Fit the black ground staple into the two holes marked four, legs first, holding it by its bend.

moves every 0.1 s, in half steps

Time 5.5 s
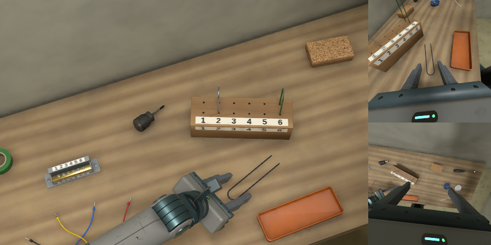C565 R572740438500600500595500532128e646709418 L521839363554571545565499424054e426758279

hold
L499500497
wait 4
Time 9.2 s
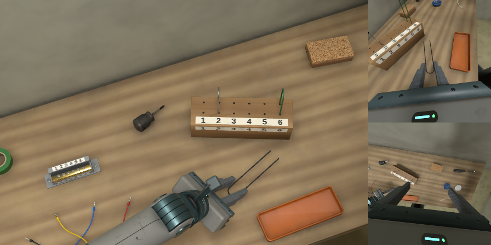C565 R572740438500600500595500532128e646709418 L520834362553572545569495427029e426758278

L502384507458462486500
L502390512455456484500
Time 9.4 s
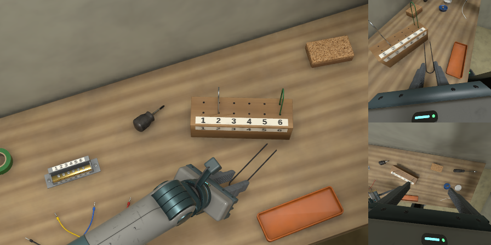C565 R572740438500600500595500532128e646709418 L520824363550576542577483438029e425753279

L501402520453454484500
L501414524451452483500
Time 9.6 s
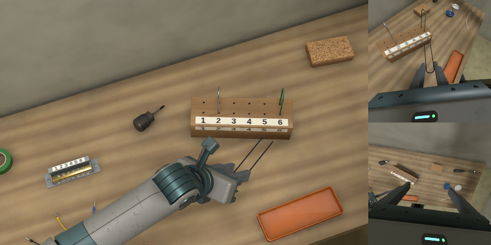C565 R572740438500600500595500532128e646709418 L520816365548579538583472452029e425750282

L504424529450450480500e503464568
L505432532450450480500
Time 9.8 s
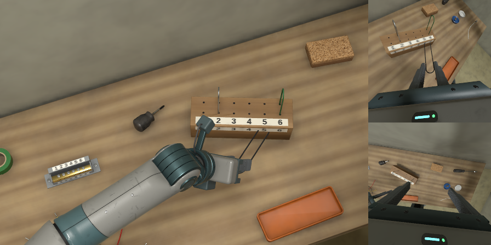C565 R572740438500600500595500532128e646709418 L520809368548582533587461471029e425748288

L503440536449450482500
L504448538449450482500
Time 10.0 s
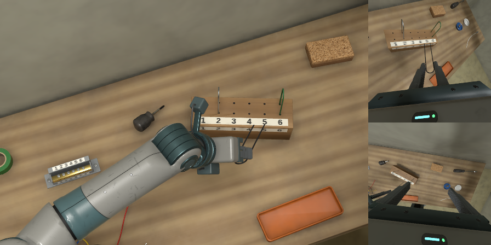C565 R572740438500600500595500532128e646709418 L521804371548584527588453491029e426745294

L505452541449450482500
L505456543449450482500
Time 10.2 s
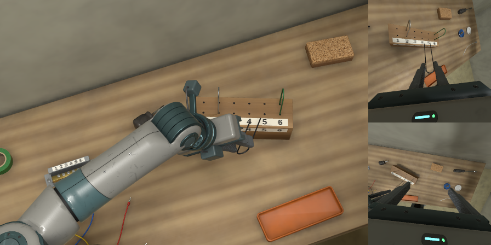C565 R572740438500600500595500532128e646709418 L521800375549585521585448512029e427743300

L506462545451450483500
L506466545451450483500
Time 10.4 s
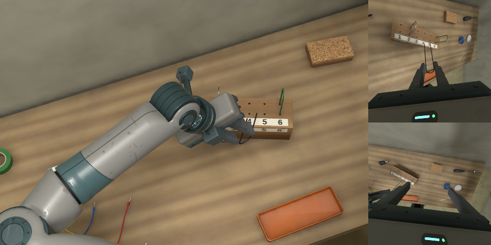C565 R572740438500600500595500532128e646709418 L522797379550585516579448532029e428741306

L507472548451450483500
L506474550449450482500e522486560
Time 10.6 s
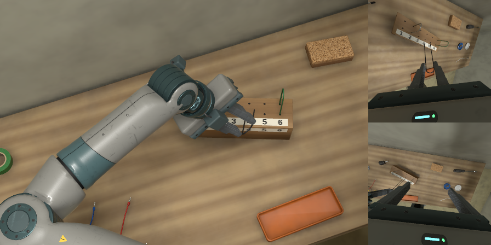C565 R572740438500600500595500532128e646709418 L523794383553584511570450551029e430740311

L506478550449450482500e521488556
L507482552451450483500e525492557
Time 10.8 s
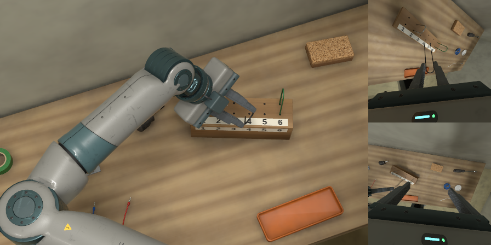C565 R572740438500600500595500532128e646709418 L523793388556583505558456568029e432739317

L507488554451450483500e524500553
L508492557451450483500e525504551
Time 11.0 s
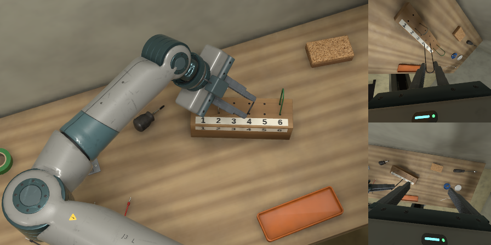C565 R572740438500600500595500532128e646709418 L524792393559580502545465582029e434739321

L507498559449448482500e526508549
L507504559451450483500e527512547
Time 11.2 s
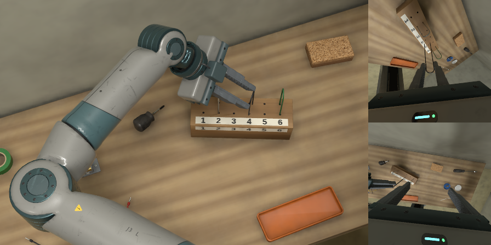C565 R572740438500600500595500532128e646709418 L525792398564577499530477593029e436739325

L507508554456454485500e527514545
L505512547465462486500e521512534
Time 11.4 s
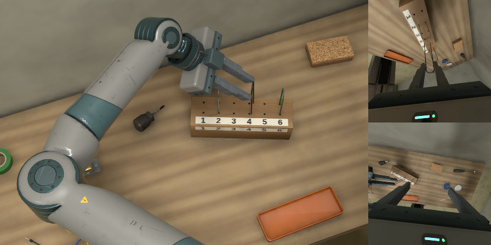C565 R572740438500600500595500532128e646709418 L525792403567574497516489598029e438740329

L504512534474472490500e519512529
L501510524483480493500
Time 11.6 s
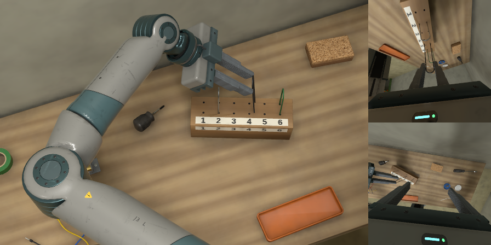C565 R572740438500600500595500532128e646709418 L526794406570571497508496600029e440741332

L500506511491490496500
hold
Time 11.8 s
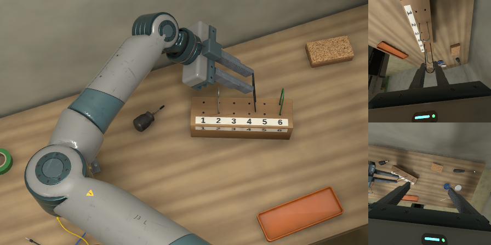C565 R572740438500600500595500532128e646709418 L526794408571571497505499600029e441742333

hold
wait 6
L499496497500498504500
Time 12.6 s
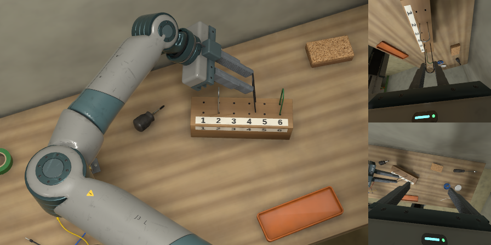C565 R572740438500600500595500532128e646709418 L526794408571571497505499600029e441742333

L499496497500498511500
L499496497500498515500
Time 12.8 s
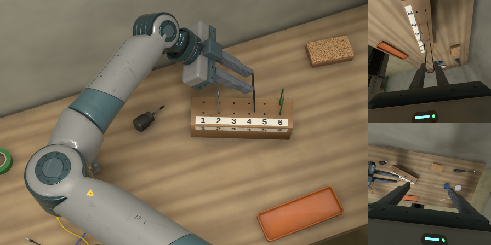C565 R572740438500600500595500532128e646709418 L526794408569572498504499600029e441741333

L499498497500498515500
L499500497499500513500
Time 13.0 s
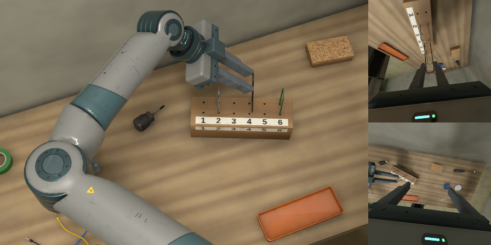C565 R572740438500600500595500532128e646709418 L526794408565576498504499600029e441739334

L499502497498500510500
L499502497500500506500
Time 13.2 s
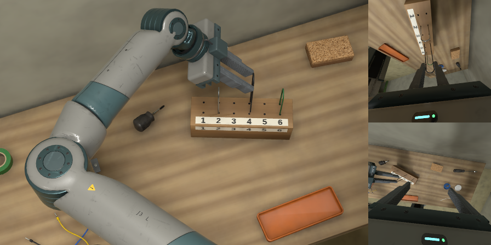C565 R572740438500600500595500532128e646709418 L526794408563578498504500600029e442738335

hold
hold
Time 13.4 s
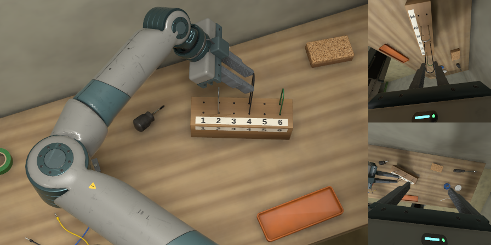C565 R572740438500600500595500532128e646709418 L526795408562579498503500600029e442737335

hold
L499500497
L501504498501500498500
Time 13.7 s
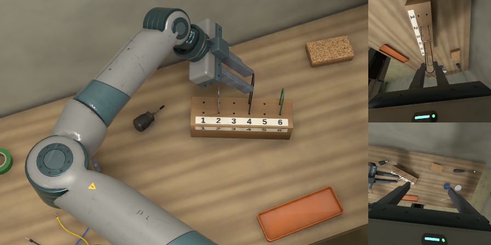C565 R572740438500600500595500532128e646709418 L526794408562579498503500600029e442737335

L501506498
L499508497
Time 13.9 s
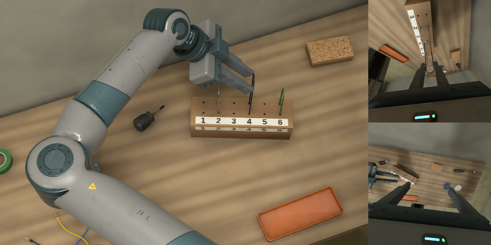C565 R572740438500600500595500532128e646709418 L526795408562578498503499600029e442738335

hold
hold
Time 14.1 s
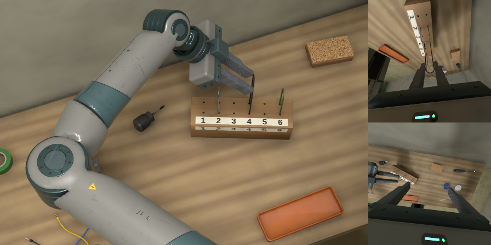C565 R572740438500600500595500532128e646709418 L526796408562578498503499600029e442738335

hold
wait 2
L501500498500502500500
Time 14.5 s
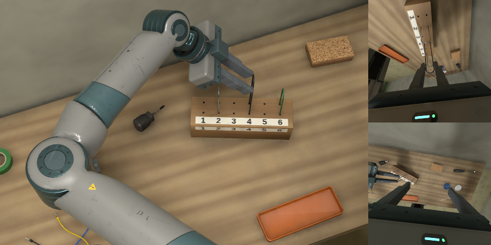C565 R572740438500600500595500532128e646709418 L526796408562578498503499600029e442738335

L501502498
hold
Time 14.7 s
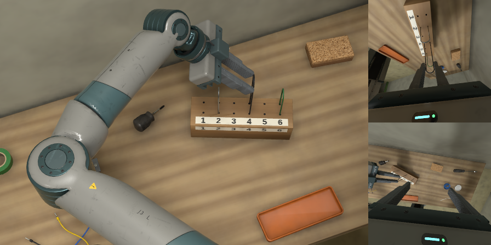C565 R572740438500600500595500532128e646709418 L526796408562578498504499600029e442738335

L499504497
L497506497
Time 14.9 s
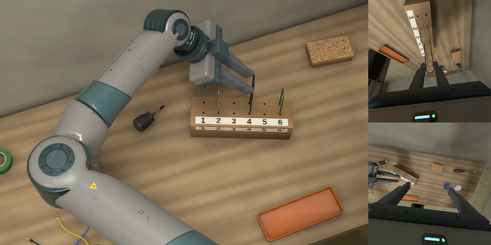C565 R572740438500600500595500532128e646709418 L526797408562578498504500600029e442739335

L497508497
L497510497
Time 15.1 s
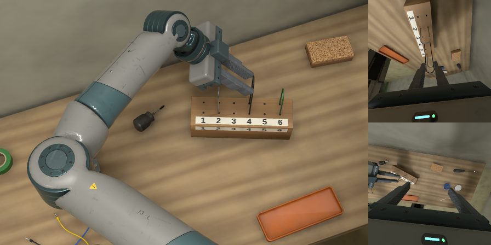C565 R572740438500600500595500532128e646709418 L526797408562578498504500600029e442739335

L499512497
L499512497
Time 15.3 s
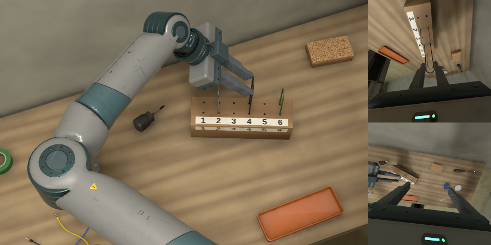C565 R572740438500600500595500532128e646709418 L526799408562578498504500600029e442740335

L499512497
L499512497
